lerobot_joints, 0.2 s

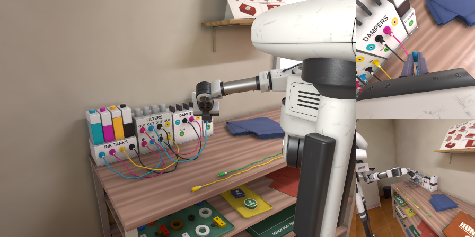R joints 59 106 -96 106 -119 79 91, 843 -141 157, 52 -42 -74, -61 -79 1, 13. Torso joints 620. Base. Camera -79 507 532, 84 -45 -31, -49 -87 -6
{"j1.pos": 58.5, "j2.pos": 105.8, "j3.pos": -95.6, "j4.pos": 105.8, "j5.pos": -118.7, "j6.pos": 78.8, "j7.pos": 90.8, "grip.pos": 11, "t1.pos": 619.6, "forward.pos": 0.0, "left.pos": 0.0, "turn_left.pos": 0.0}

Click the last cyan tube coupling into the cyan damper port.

{"j1.pos": 58.0, "j2.pos": 104.6, "j3.pos": -95.2, "j4.pos": 104.3, "j5.pos": -119.1, "j6.pos": 72.4, "j7.pos": 82.5, "grip.pos": 0, "t1.pos": 619.5, "forward.pos": -0.2, "left.pos": 0.0, "turn_left.pos": 0.0}
